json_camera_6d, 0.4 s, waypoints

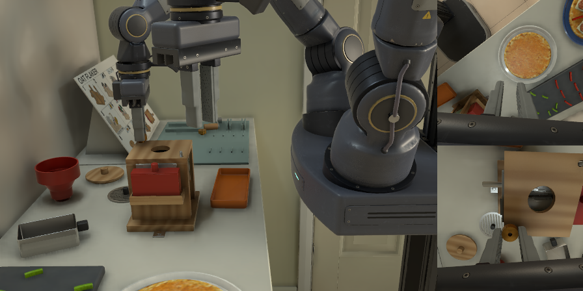R -167 -27 950, 3 94 34, 7 34 -94, 24. L -22 -40 583, 4 94 34, -67 28 -69, 19. Base. Camera 1304, -4 -94 -34
{"right": {"position": [-0.167, -0.027, 0.950], "rotation": [0.997, -0.053, 0.057, 0.072, 0.337, -0.939], "gripper": 0.024}, "left": {"position": [-0.022, -0.040, 0.583], "rotation": [0.743, 0.201, -0.639, -0.669, 0.278, -0.690], "gripper": 0.019}, "base": [0.000, 0.000, 0.000]}

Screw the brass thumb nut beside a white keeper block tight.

{"right": {"position": [-0.165, -0.027, 0.951], "rotation": [0.827, 0.168, -0.536, -0.561, 0.301, -0.771], "gripper": 0.020}, "left": {"position": [-0.022, -0.040, 0.583], "rotation": [0.743, 0.200, -0.639, -0.669, 0.277, -0.690], "gripper": 0.019}, "base": [0.000, 0.000, 0.000]}
